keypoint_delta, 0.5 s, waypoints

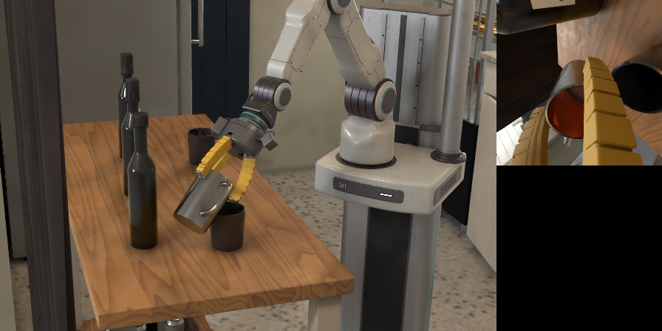R -64 619 1540, -50 65 -58, 42 76 49, 76. Camera 762, 0 35 94, 100 -1 0

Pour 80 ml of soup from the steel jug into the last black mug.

R502500500503507505495493495
